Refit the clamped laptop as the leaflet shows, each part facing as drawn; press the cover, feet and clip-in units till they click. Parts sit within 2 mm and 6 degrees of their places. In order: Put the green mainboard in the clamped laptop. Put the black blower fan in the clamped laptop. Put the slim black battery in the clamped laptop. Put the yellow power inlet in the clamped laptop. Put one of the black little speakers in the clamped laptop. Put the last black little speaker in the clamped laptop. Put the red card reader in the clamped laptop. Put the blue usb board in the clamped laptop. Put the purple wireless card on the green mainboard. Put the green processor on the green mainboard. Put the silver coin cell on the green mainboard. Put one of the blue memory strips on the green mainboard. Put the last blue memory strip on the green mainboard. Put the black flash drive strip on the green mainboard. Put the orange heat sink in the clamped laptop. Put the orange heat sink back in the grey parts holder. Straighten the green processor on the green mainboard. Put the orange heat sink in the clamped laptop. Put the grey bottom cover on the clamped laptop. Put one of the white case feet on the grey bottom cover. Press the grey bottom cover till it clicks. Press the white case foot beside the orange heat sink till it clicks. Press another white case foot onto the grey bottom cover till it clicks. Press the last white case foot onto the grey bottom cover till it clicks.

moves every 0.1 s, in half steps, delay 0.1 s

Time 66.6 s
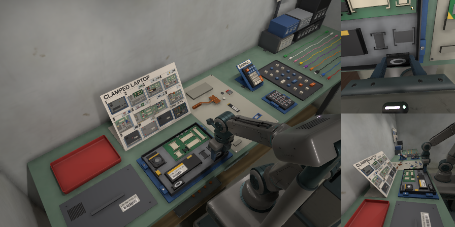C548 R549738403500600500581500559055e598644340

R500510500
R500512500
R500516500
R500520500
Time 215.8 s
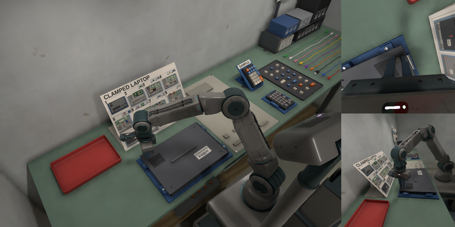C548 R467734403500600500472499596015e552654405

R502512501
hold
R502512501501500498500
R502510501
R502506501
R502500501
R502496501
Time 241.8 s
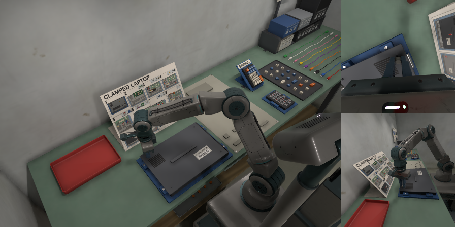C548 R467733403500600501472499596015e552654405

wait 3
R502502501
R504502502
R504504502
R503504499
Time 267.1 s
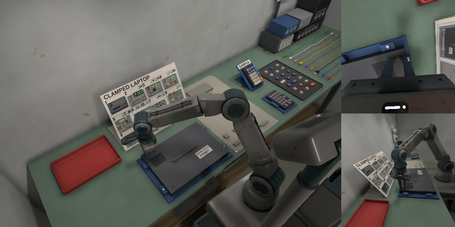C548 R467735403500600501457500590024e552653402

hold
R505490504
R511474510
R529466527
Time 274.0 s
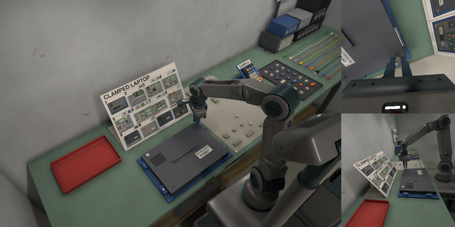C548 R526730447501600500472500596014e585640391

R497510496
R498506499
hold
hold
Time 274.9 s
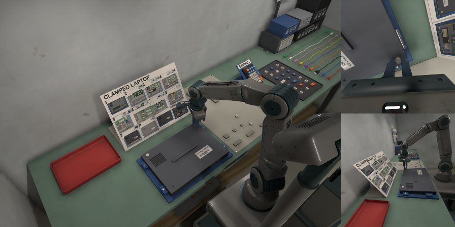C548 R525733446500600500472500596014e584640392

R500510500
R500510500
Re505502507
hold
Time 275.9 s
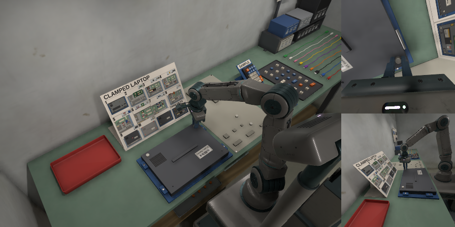C548 R525735446500600500472500596014e585640393

R503518499
hold
hold
R503508499
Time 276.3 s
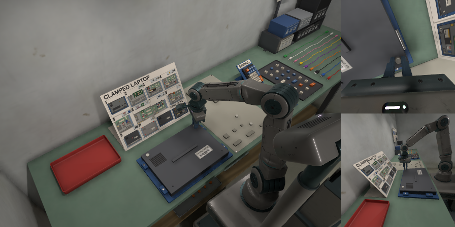C548 R525735446500600501472499596014e585640393

R503500499
R503498499
R503496499
hold
R503494499
hold
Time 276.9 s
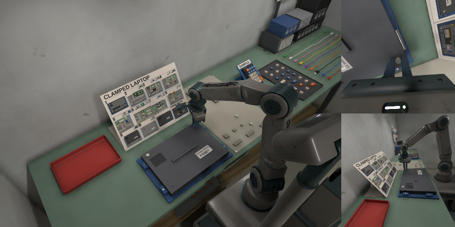C548 R525735446500600500472500596014e585640393

hold
R503494499500500500510
R503494499500500500508
hold
R499500502
R503494504
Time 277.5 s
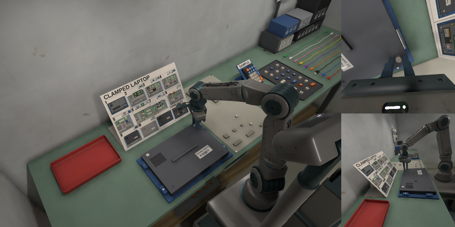C548 R526734446500600500472500596022e585640392

R511478505
R530470512500502500500
R557472524500508500500
R580482532500512500500
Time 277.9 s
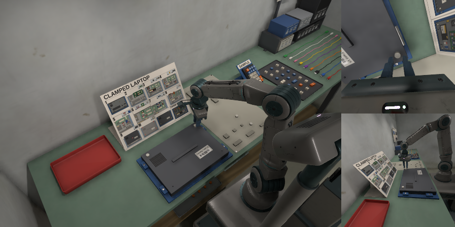C548 R528731447500600500472500596022e586639390

R592492536498514499500
R594498539498516499503
R595500542500518500500
R596500540501518498500
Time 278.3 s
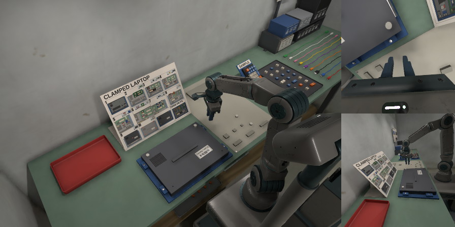C548 R546728455500600499482501598025e589638385

R596500540501516498500
R596502540500516500500
R594504539500518500500
R589512537501516498500
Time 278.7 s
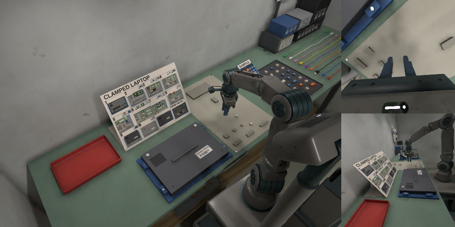C548 R567728463500600499495501600025e592638386

R582526533501514498500
R559536524500512500500
R531538513
R509528504
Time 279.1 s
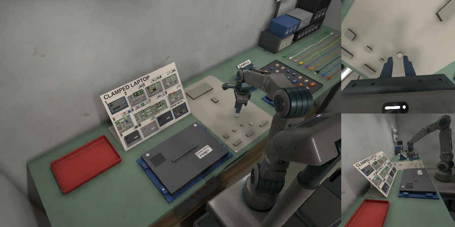C548 R583733470500600499506501600025e595639391

R502512501
hold
hold
R500512500
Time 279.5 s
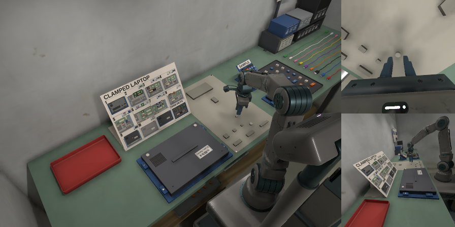C548 R585737470500600499506501600025e595640393

R498524499
R500532500
R501532498501500498500
R501528498
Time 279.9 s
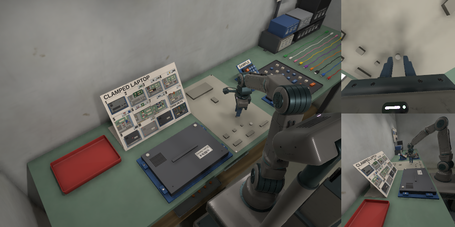C548 R585741470500600499506501600025e596640395

R498520499
R500512500
hold
hold
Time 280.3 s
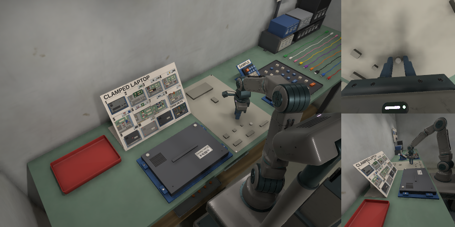C548 R585745470501600500506500600025e596641397

R500500500500500500475
hold
hold
hold
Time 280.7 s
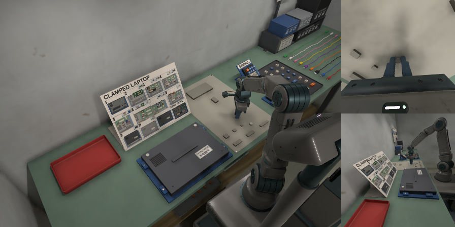C548 R585746470501600500506500600014e596641397

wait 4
R500494500e491498496
R500480500
R498460499
R498436495
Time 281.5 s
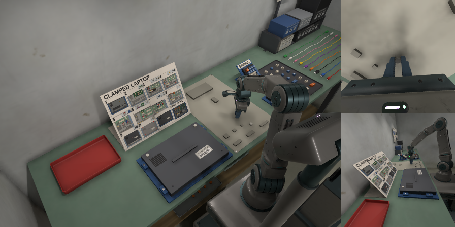C548 R585744470501600500506500600014e595640396

R490426480
R475438450
R462460423
R454480407
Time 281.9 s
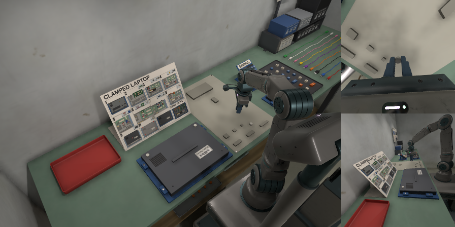C548 R582730465501600500506500600014e593638385

R450494402
R449500399
R450500398
R450498398
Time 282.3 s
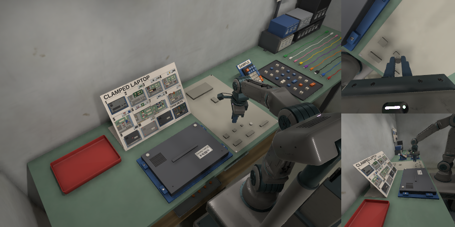C548 R572728445501600501506499600014e591637366

R449498399
R449500399
R452504403e523518429
R456508412
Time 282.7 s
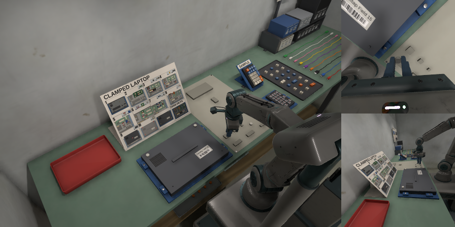C548 R561728424501600501506499600014e592640347

R465512430
R477516456
R488516479
R495514496
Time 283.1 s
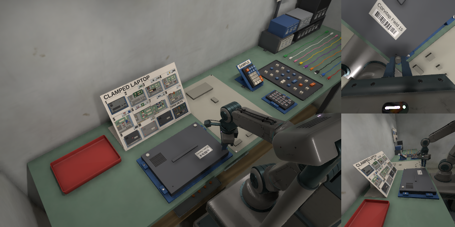C548 R554730408501600501506499600014e596643337

R498510499
hold
hold
R500502500
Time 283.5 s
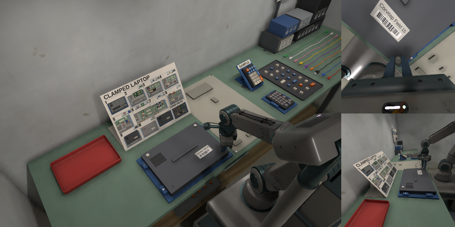C548 R554732408501600500506500600014e596643338

R502506501
R502508501
R500508500
R500510500
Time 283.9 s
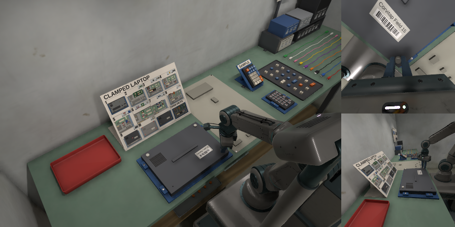C548 R554734408501600500506500600014e596643338

R500510500
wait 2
R500508500
R500512500
R500516500
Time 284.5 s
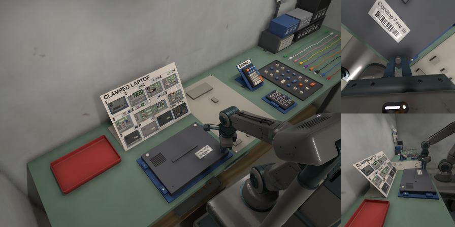C548 R554735408500600500506500600014e596643339

R501518498
R501518498
hold
hold
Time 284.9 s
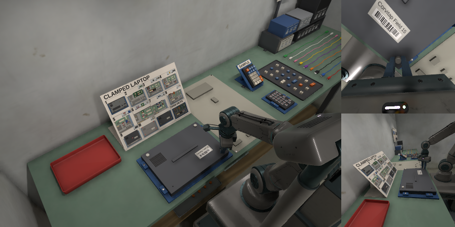C548 R554735408500600501506499600014e596643339

R501510498
R501502498
R501498498
R501496498
hold
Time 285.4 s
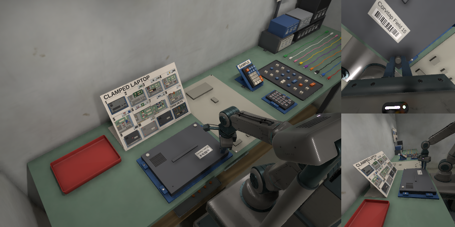C548 R554735408500600500506500600014e596643339

hold
R501496498500500500510
R501496498500500500508
hold
hold
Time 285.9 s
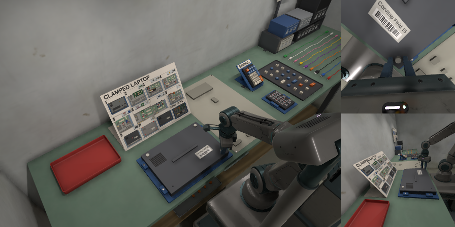C548 R554735408501600501506499600022e596643338

R503492504
R509478509
R525470526
R547472550
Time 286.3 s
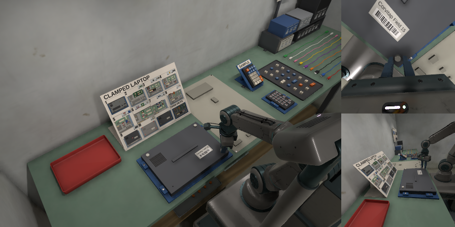C548 R554732408500600500506500600022e597643338

R563482566
R571492574e485486540
R574498576500500500503e485484548
R576500577e488484556
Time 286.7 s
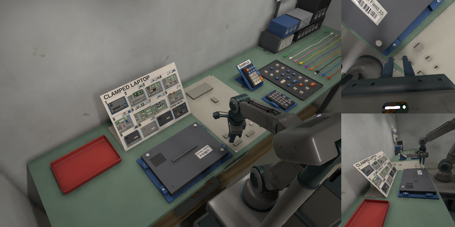C548 R566728421500600500506500600022e595641343

R578500578
R576500577
R575502579
R575506579
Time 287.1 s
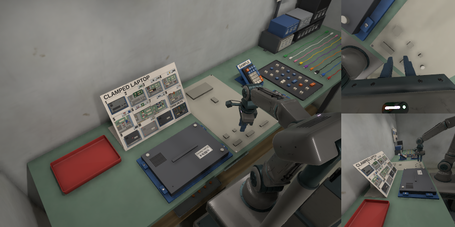C548 R582728437499600500506500600025e594638356

R571514574
R566526565
R549536550
R524540527
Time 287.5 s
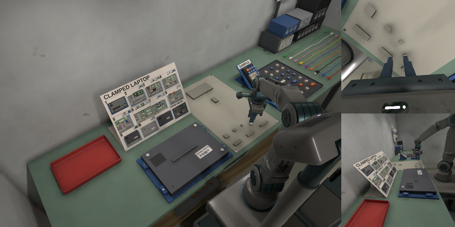C548 R597731452500600500506500600025e594637372

R508530511
hold
hold
R498500499
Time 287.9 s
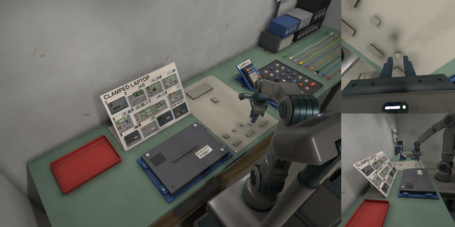C548 R601737456500600500506500600025e595637379

hold
hold
R500512500
R501524498
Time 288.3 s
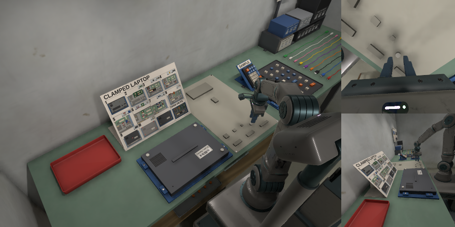C548 R600737456500600500506500600025e595637378

R501532498
R502532501
R500528500
R500522500
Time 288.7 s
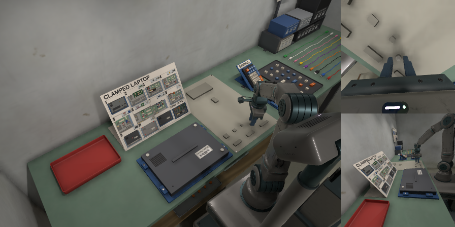C548 R600743456500600500506500600025e595638382

hold
hold
R500500500
R500500500500502500475
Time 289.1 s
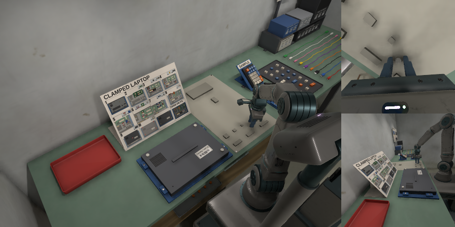C548 R600745456500600500506500600025e595638383

hold
hold
hold
R500492500
R500478500
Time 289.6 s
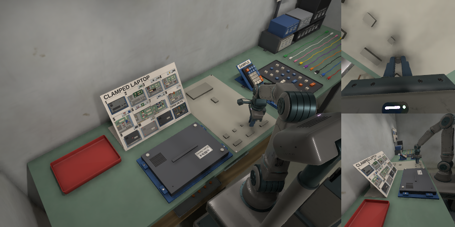C548 R600746456500600500507500600014e595638383

R498456499
R495434496
R480428481
R454442462
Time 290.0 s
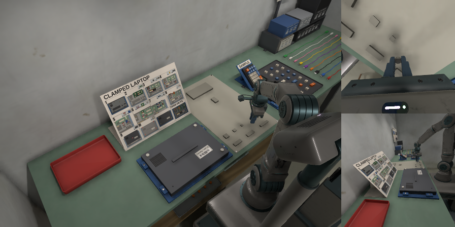C548 R600737455500600500507500600014e595637378

R433464445
R423482434
R417494428
R415500428e497508438
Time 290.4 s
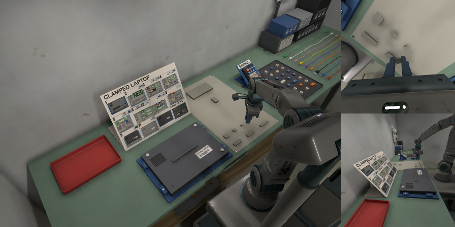C548 R588728445500600500507500600014e594637363

R415500428e497510443
R415500428e500510449
R415500428e506510456
R415500428499498502500e508510461
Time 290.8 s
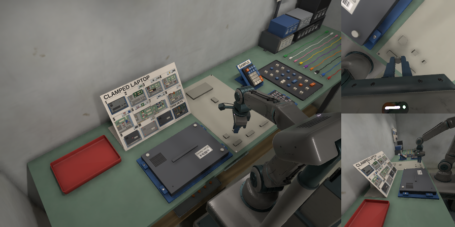C548 R570728429501600501507499600014e594639350

R415500428e506510470
R415500428e505508476
R414500429
R414500429
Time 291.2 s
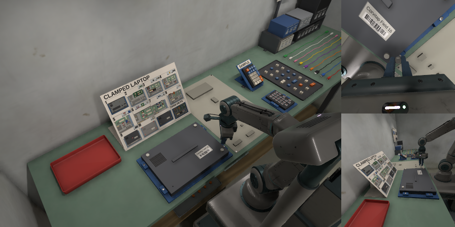C548 R552728414501600501507499600014e596641343

R415500428
R413500427
R413500427e487496514
R412500428e481494522
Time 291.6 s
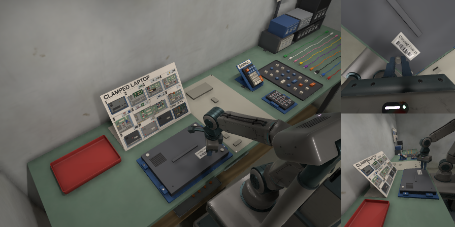C548 R535728399501600501507499600014e596641343

R414500429e479492534
R414498429e475490546
R418498431e469488558
R427500440e467488573
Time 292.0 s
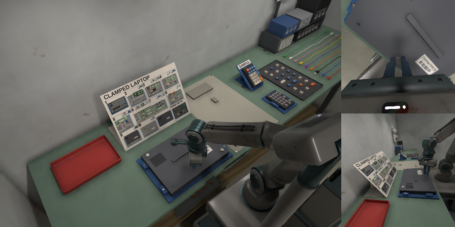C548 R517728384501600501507498600014e592640349

R435500446497500501500e466488606
R446498456e466494652
R455502465e460508661
R459508469e449518622
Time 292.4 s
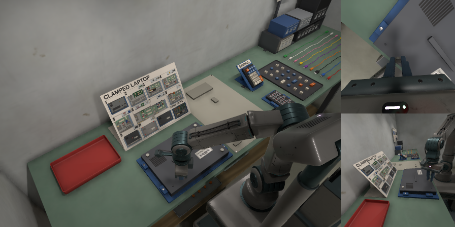C548 R503728372502600501507498600014e585637372

R465512472e450518571
R475514479e462514537
R486516489e475510519
R494514495e486506511
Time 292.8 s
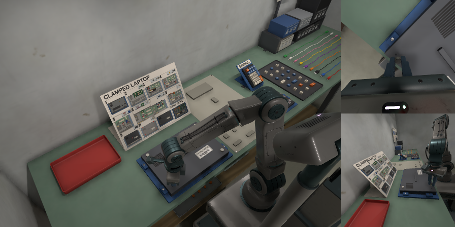C548 R496730366501600501506499600014e574641390

R499510497
R500506500
hold
R500500500
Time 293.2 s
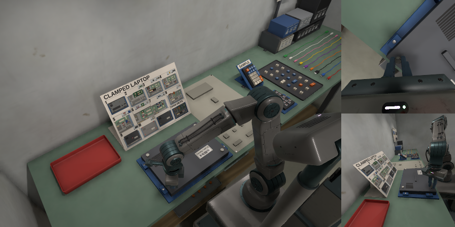C548 R495733365501600501506499600014e572642392

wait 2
R502502501
R503506499
R503508499
R500508500
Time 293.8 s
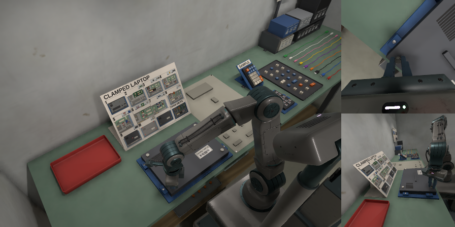C548 R496734365501600501506499600014e572642392

R500508500
R500508500
hold
hold
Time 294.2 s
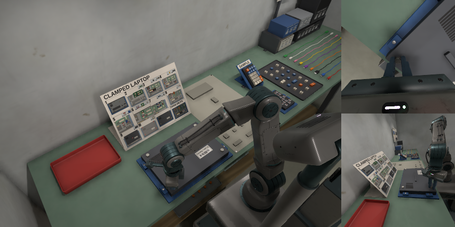C548 R495735365501600501506499600014e571642392

R502506501
R502510501
R500514500
R500518500
R502518501
hold
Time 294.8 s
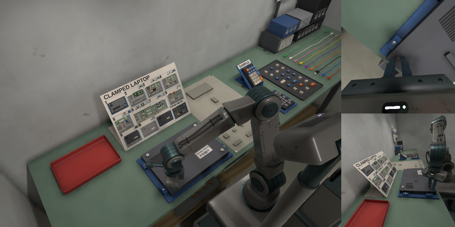C548 R495735365500600501506499600014e571642392

hold
R502508501
R502500501
R502498501
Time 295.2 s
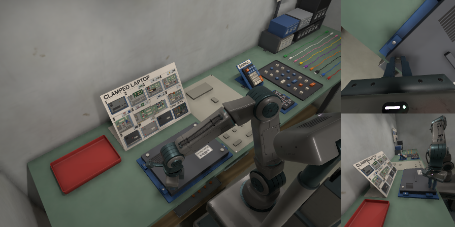C548 R495735365500600501506499600014e571642392

R502496501
hold
hold
R503494499500500500510
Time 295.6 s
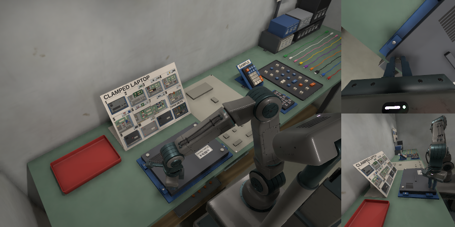C548 R495735365501600501506499600014e572642392

R503494499500500500508
R500496500
hold
R499490502
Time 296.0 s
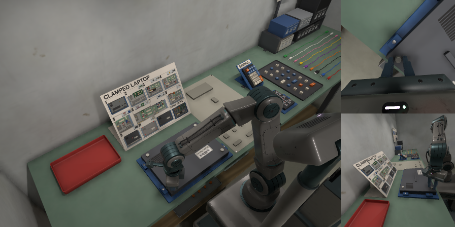C548 R496735365501600501506499600022e572642392

R503470504
R506446514
R513424533
R518412549
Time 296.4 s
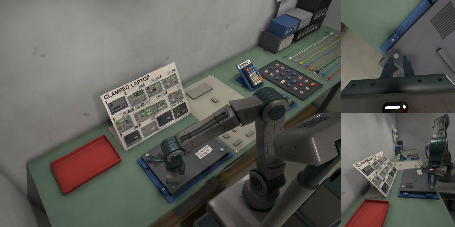C548 R496727368501600501506499600022e576641389

R520412554e550484375
R517426546500498500540e527494375
R514444531500498500540e512502421
R509468522500500500525e504502469
